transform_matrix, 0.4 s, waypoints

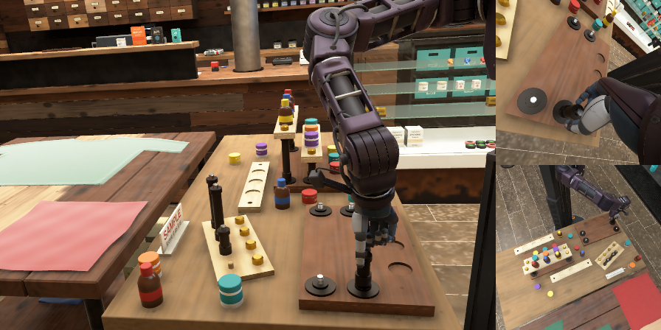R 453 -60 87, 27 16 -95, -82 -47 -32, 21, tips 13 16 104, 13 63 106, 6 37 62, -9 34 55, -18 33 50. Base. Camera 916 335 477, -50 -80 -34, -83 55 -7
matrix: 0.499 -0.822 0.273 0.453 -0.867 -0.473 0.159 -0.060 -0.002 -0.316 -0.949 0.087; gripper: 0.021; thumb: 0.013 0.016 0.104; index: 0.013 0.063 0.106; middle: 0.006 0.037 0.062; ring: -0.009 0.034 0.055; little: -0.018 0.033 0.050
base: 0.000 0.000 0.000

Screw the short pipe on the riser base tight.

matrix: 0.471 -0.837 0.279 0.454 -0.882 -0.448 0.146 -0.060 0.003 -0.315 -0.949 0.086; gripper: 0.013; thumb: 0.013 0.021 0.104; index: 0.013 0.057 0.106; middle: 0.006 0.036 0.062; little: -0.018 0.033 0.049
